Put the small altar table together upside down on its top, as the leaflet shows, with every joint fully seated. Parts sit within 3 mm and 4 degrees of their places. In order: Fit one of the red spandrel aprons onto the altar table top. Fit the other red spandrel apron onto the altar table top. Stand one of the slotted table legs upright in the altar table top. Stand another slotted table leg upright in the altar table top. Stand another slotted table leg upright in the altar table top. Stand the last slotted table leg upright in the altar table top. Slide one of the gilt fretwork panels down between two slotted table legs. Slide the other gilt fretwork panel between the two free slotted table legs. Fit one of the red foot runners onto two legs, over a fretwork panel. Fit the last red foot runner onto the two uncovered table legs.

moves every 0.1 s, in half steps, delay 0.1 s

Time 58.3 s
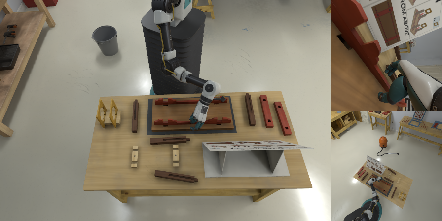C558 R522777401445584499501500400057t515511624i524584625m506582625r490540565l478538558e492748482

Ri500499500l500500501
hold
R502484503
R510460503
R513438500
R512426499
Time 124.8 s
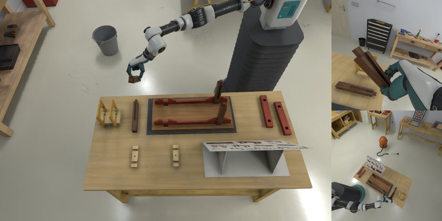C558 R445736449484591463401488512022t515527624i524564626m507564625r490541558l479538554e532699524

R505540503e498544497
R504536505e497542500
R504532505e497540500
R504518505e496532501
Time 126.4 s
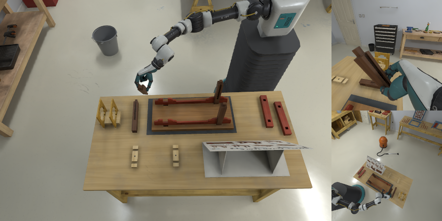C558 R459740431488578438401492508022t515527624i524564626m507564625r490541558l479538554e530710529

R576472422461490495500
R575476423461490495500
R573476425462490497500
R570484430465490497500
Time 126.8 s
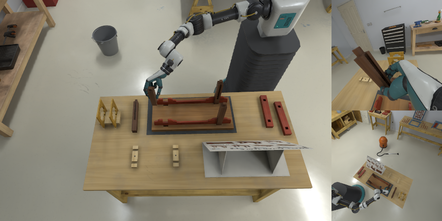C558 R473735415495560420400496504022t515527624i524564626m507564625r490541558l479538554e531715526

R563494438468490498500
R548506454475494497500
R535516470482496499500
R519526488490498500500
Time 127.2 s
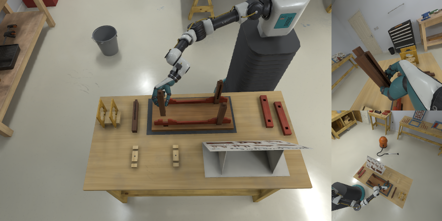C558 R482735404499546411400498500022t515527624i524564626m507564625r490541558l479538554e533721523

R510534500
R505536506
R504530505
R504518505
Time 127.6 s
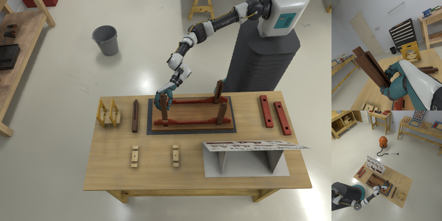C558 R484742403500543410400498499022t515527624i524564626m507564625r490541558l479538554e534725523

hold
hold
hold
hold
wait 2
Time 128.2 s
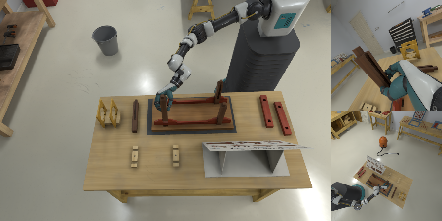C558 R484744404500543410400498499022t515527624i524564626m507564625r490541558l479538554e534726523

hold
hold
R501494504
hold
hold
R502496503
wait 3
R502498503
R502502503
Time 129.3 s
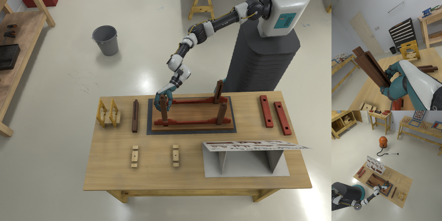C558 R484744404500543410400498499022t515527624i524564626m507564625r490541558l479538554e534726523

R502506503
R502508503
R502508503
R504508505
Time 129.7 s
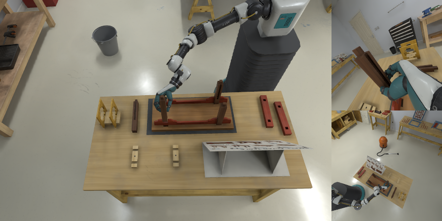C558 R483746404500543410400498499022t515527624i524564626m507564625r490541558l479538554e534727523

R505508503
R505508503
R504508502
R502506503
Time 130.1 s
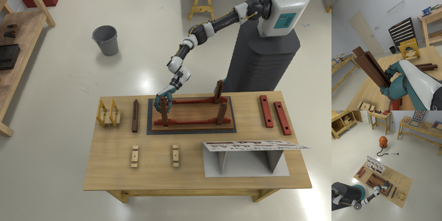C558 R484748404500543410400498499022t515527624i524564626m507564625r490541558l479538554e535728523

R502506503
R504508505
R504510505
R502508503
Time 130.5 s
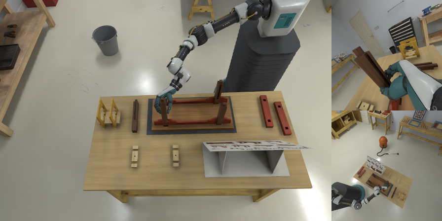C558 R483750404500543410400498499022t515527624i524564626m507564625r490541558l479538554e535729523

R502508503
R504508502
R505508503
R504508505
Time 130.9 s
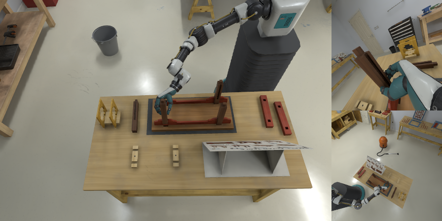C558 R483753404500543410400498499022t515527624i524564626m507564625r490541558l479538554e536730522

R504508505
R502508503
R502506503
R502506503
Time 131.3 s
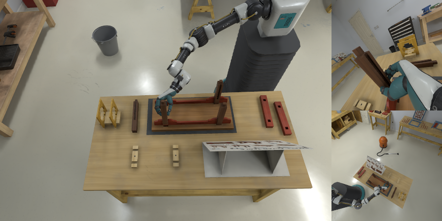C558 R483755404500543410400498499022t515527624i524564626m507564625r490541558l479538554e536731522

R504508505
R505510503
R504508502
R502508503
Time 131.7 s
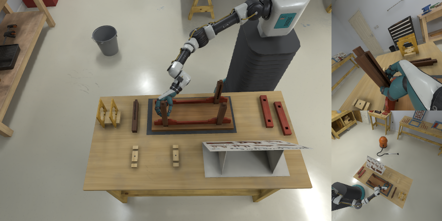C558 R483758404500543410400498499022t515527624i524564626m507564625r490541558l479538554e537732522

R502506503
R504508505
R504508502
R502508503
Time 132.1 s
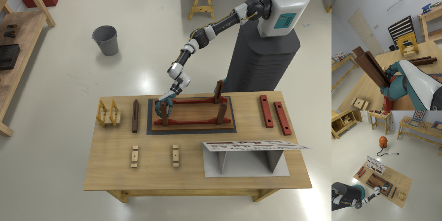C558 R483760404500543410400498499022t515527624i524564626m507564625r490541558l479538554e537734521

R502508503
R504506505
R505508503
R505504503
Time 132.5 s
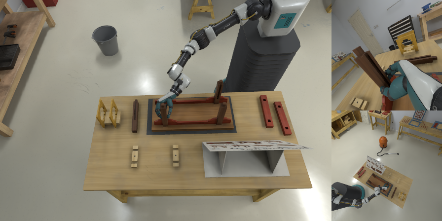C558 R483763404500543410400498499022t515527624i524564626m507564625r490541558l479538554e538735521

hold
hold
R502498503
hold
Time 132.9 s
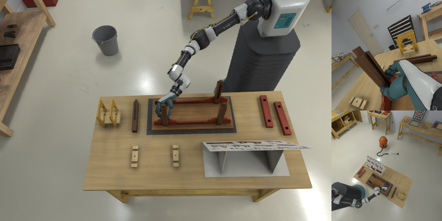C558 R483764404500543410400498499022t515527624i524564626m507564625r490541558l479538554e538735521

hold
Rt502522493i498488496m499490496
Rt501508498i499496499m500497499
Rt500499500i500501500m500501500
Rt500497500i500503500m500503500
Rt500496500i500505500m500505500
Rt499485500i500518499m500517500r500499502l500501503
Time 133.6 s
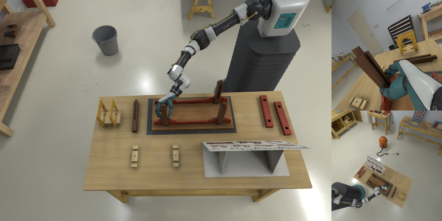C558 R483764404500543410400498499026t516524624i524566626m507566625r490541558l479538554e538736521

Rt500485500m500519500r500499506l500500503
Rt500490499i500511499m499515499
Rt500498500m499504500l500500502
Rm500498500r500500502
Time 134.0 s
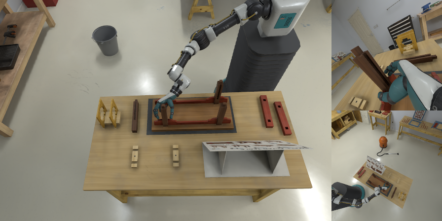C558 R483764404500543410400498499058t515510624i524583625m507584625r491540562l479538557e538736521

Rr500500502
Rl500501501
Rr500500502
Rl500501501
R504494505
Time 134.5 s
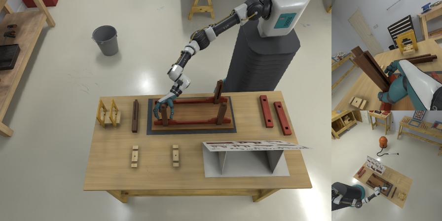C558 R483764404500543410400498499056t515511625i524583625m507582625r491540566l479539559e538736521

R502490516
R501484530
R498478542
R498476542499502498500i500499500
R500474538499506496500
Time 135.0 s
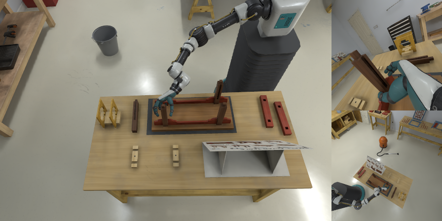C558 R483762408500543410400498499056t515511625i524583625m507582625r491540566l479539559e535731526

R502472532497510490500
R505468526495516484500
R507466522491522479500
R508466519490526475500
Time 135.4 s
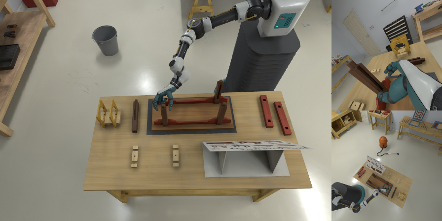C558 R482758414496541409400504506056t515511625i524582625m507582625r491540566l479539559e531721531

R505470516489528473500
R506472513491528472500
R507474512492528473500
R508474514492530473500
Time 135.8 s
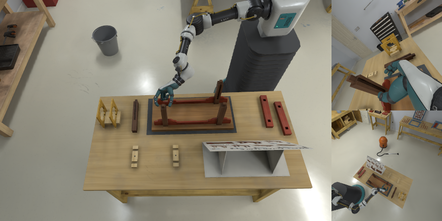C558 R482752417486536408405522523056t515511625i524582625m507582625r491540566l479539559e530715531

R511476517491530472500
R514476517491530472500
R515474519492528473500
R520474520492528473500
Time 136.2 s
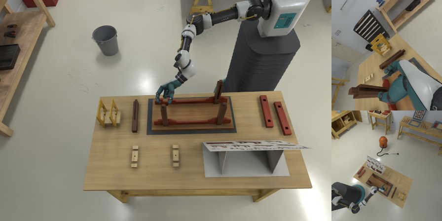C558 R483748419475534410417541539056t515511625i524582625m507582625r491540566l479539559e530715530

R525474519489528473500
R532472515486528473500
R537470511483526472500
R542466508481522472500
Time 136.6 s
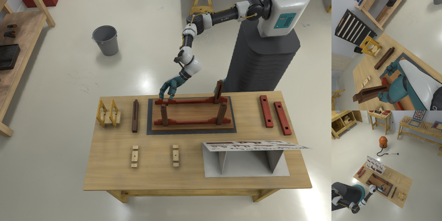C558 R487744423464534413435557549056t515511625i524582625m507582625r491540566l479539559e530714529

R544464504479520473500
R548460500476520473500
R552460498475518474500
R553460499475518474500
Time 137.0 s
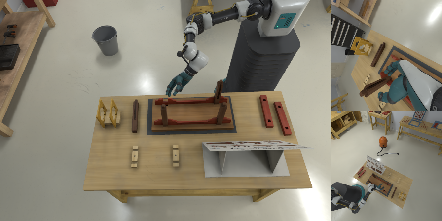C558 R497736423456528415457577547056t515511625i524582625m507582625r491540566l479539559e530713528

R554460501475516474500
R555460502475516471500
R555460505475518471500
R556460507478518472500
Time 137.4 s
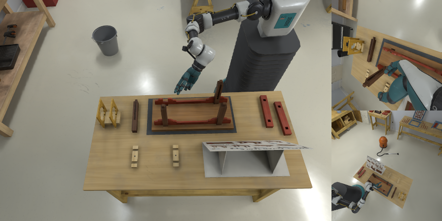C558 R507729423451522416478590537056t515511625i524582625m507582625r491540566l479539559e530712527

R556460509479518473500
R553464512480516475500
R547468511483514478500
R540472512487512480500
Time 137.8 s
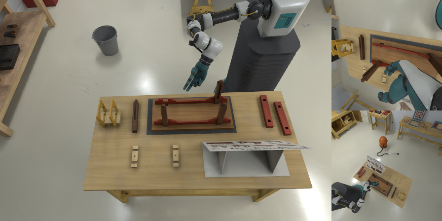C558 R515723425445520419496596527056t515511625i524582625m507582625r491540566l479539559e530711527

R531478511490510485500
R519486508495506491500
R510492503498502497500
hold
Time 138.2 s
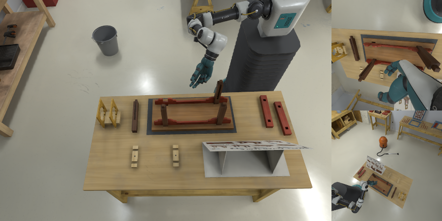C558 R521719427442521421509598520056t515511625i524582625m507582625r491540566l479539559e530710526

hold
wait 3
R502496499
hold
R502496499
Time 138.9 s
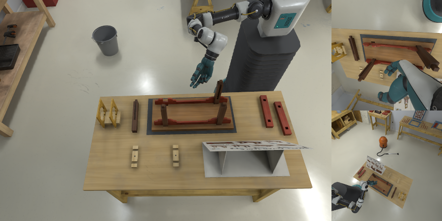C558 R521719427442521421509598519056t515511625i524582625m507582625r491540566l479539559e530711526

hold
hold
hold
B499498500
B499496501
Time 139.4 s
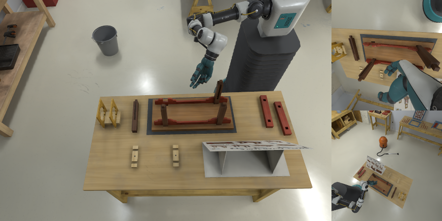C558 R521719427442521421509598519056t515511625i524582625m507582625r491540566l479539559e530711526

B498493502
B498491502
B497488502
B496486503
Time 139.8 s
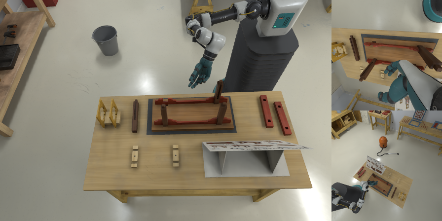C558 R518719427443521421509598519056t515511625i524582625m507582625r491540566l479539559e527711526

B495484504
B495482504
B495479504
B494478504
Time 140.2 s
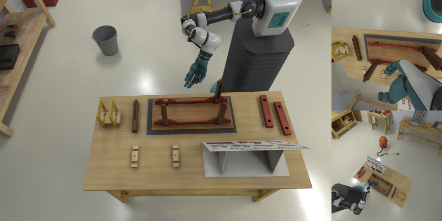C558 R513719427443521420509598519056t515511625i524582625m507582625r491540566l479539559e522711526

B493475505
B493474506
R504494502 B493471506
B492469506
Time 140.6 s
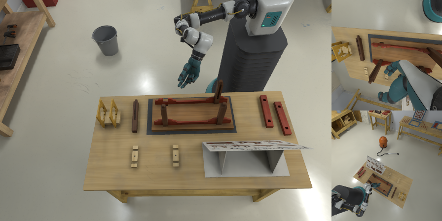C558 R503719427445521419508598520056t515511625i524582625m507582625r491540566l479539559e509711527

B491467507
B491466508
B490464508
B490462508
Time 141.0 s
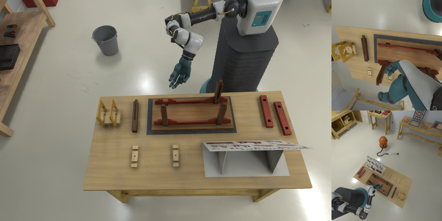C558 R492719427446521418508598520056t515511625i524582625m507582625r491540566l479539559e496711526

B490460508
B489459508
B489458509
B488457509
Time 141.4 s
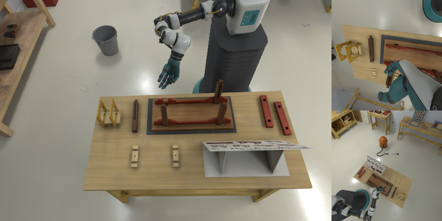C558 R478719426448521417507598520056t515511625i524582625m507582625r491540566l479539559e479711526

B488455509
B488454510
B488453510
B487452510
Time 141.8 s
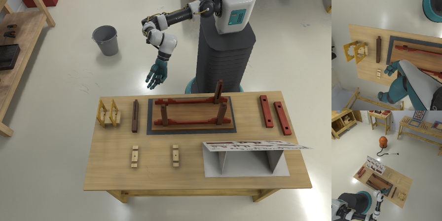C558 R465719426450521416507598520056t515511625i524582625m507582625r491540566l479539559e466711526

B487451510
B487450511
B487450511
B487449511
